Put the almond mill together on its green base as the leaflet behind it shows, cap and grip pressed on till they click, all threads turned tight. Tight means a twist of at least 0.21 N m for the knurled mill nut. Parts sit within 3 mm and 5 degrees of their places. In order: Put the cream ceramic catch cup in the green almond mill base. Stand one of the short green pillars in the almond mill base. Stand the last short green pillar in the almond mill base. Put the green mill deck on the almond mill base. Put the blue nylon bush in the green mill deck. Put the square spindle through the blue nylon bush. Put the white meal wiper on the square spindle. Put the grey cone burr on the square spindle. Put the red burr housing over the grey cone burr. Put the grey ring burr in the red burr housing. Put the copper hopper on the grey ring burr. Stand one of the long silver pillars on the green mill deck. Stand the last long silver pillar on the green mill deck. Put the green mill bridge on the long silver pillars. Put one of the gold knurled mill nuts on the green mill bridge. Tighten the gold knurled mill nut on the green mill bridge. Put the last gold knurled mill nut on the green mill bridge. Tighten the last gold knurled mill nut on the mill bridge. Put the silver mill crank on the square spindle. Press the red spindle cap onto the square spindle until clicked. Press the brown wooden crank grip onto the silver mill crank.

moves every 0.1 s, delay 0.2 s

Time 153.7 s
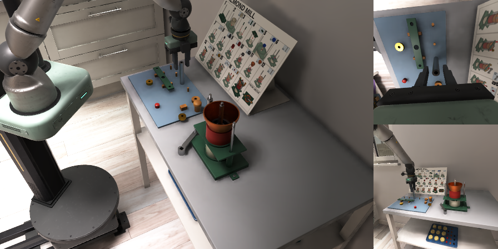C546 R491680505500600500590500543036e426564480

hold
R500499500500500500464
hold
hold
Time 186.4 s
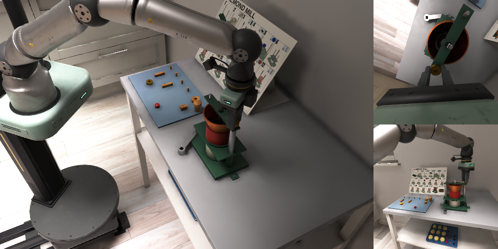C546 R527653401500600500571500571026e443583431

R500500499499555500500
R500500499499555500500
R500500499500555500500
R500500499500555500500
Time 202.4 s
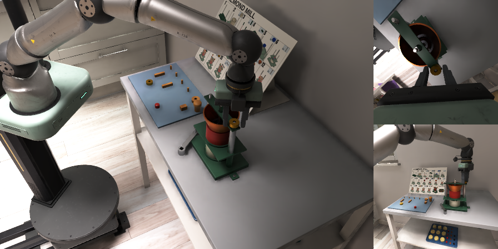C546 R527653400500600500599500511035e444583433

R500500500500445500500
R500500499500445500500
R500500500500446500500
R500500500500446500500
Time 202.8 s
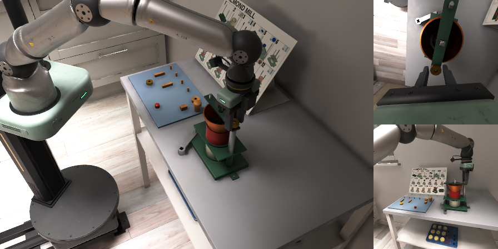C546 R527653400500600500558500582035e442583430

R500500500500445500500
R500500500500445500500
R500500500500445500500
R500500500500445500500
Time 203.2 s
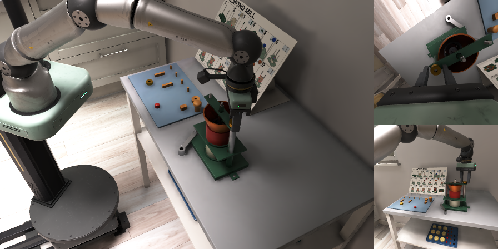C546 R527653400500600500477500597035e441583426

R500500500500446500500
R500501500500446500500
R500501500500445500500
R500500500500445500500
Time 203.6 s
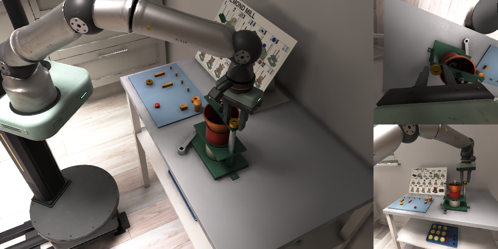C546 R527653400500600500412500548035e440584422

R500499500500446500500
R500500500500445500500
R500500500500447500500
R500500500500457500500
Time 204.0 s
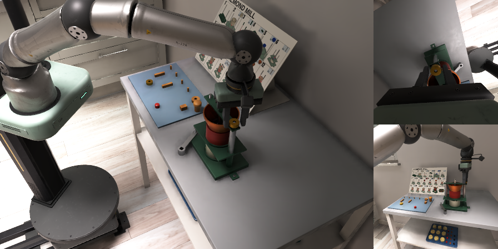C546 R527653400500600500406500466035e439586418

R500500500500470500465
R500500500500484500500
R499500500
hold
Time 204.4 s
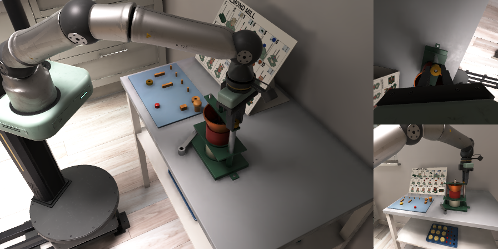C546 R527653400500600500433500426025e439587416

R500500500500502500500
R500500500500512500500
R500500500500524500500
R500500500500538500500e499499502
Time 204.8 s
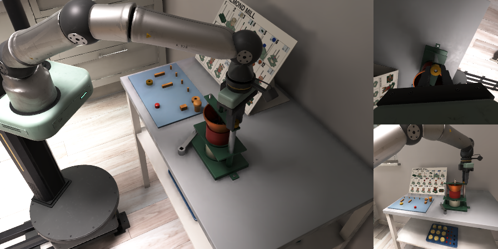C546 R527653400500600500428500431025e439586417

R500500500500549500500
R500500500500554500500
R500500500500555500500
R500500500500554500500
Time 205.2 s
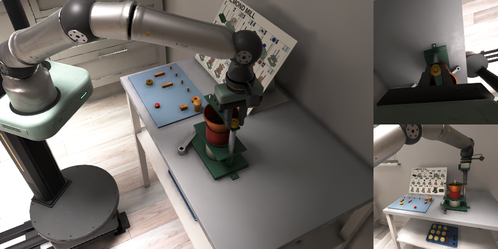C546 R527653400500600500400500493025e439586419

R500500500499554500500
R500500500499555500500
R500500500500555500500
R500500500500554500500
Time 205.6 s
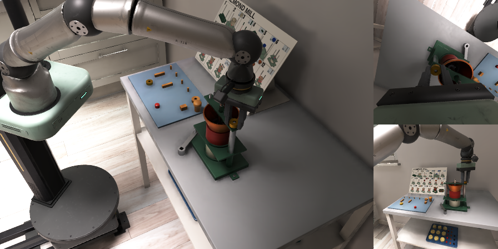C546 R527653400500600500428500570025e440584423

R500500500500554500500
R500500500499554500500
R500500500500555500500
R500500500500555500500
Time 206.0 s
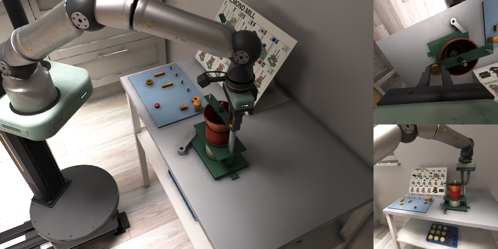C546 R527654400500600500504500600025e441583427

R500500499500554500500
R500500499500554500500
R500500499500554500500
R500500499500554500500
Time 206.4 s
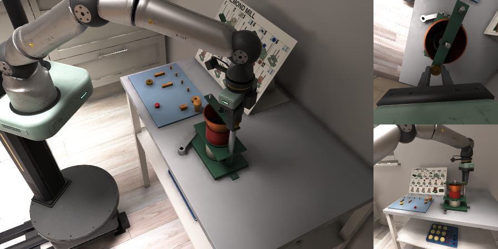C546 R527654401500600500577500564025e442583431

R500500499500555501500
R500500499500555501500
R500500499499552500500
R500500499499543500500
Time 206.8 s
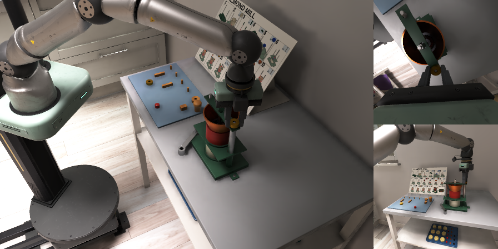C546 R527654401500600501599500485025e444584435

R500500499499531501500
R500500499499516500500
R500500499500505500500
hold
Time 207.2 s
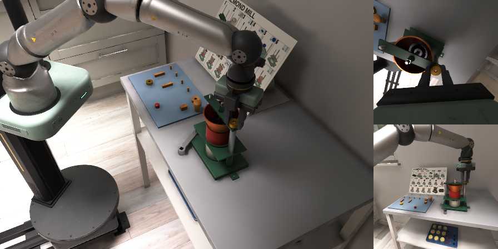C546 R527654401500600500581500441025e445584437

hold
R500500499500499500510
hold
hold
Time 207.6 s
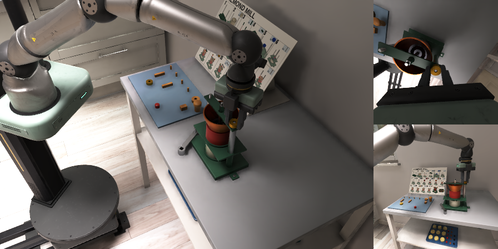C546 R527654400500600500580500440035e445584437

hold
R500501501500498500500
R500501501500489500500
R500500500500478500500
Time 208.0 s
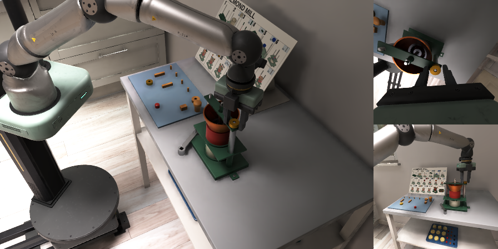C546 R527654400500600500581500441035e445584437

R499500499500465500500
R499500500500456500500
R500499500500461500500
R501499500500471500465
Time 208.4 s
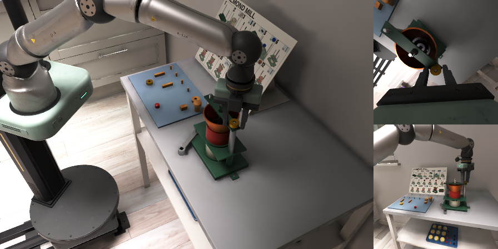C546 R527654400500600500599500488035e444583435

R500500500500485500500
R500500500500496500500
hold
R500500500500501500500
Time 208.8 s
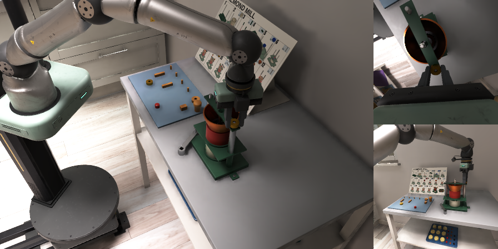C546 R527654400500600500599500515025e444583433

R500500500500506500500
R500500500500513500500
R500500500500519500500
R500500500500522500500
R500500500500521500500
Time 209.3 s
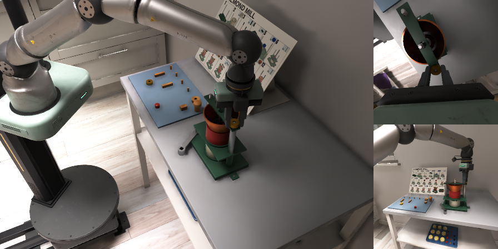C546 R527654400500600500600500501025e444583434

R500500500500518500500
R500500500500516500500
R500500500500515500500
R500500500500514500500
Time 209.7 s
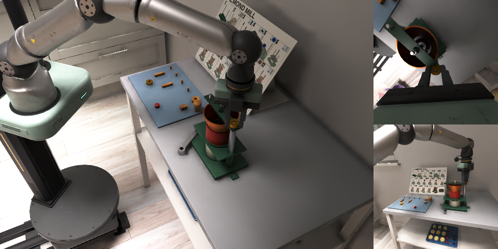C546 R527654400500600500596500471025e444584436

R500500500500513500500
R500500500500511500500
R500500500500509500500
hold
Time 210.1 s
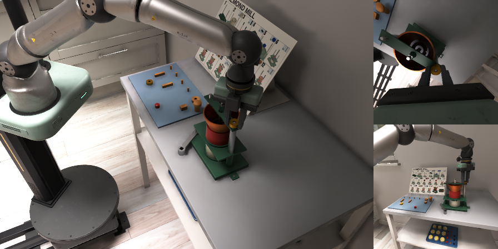C546 R527654400500600500588500453025e445584436

hold
R500500500500505500500
R500500500500509500500
R500500500500511500500
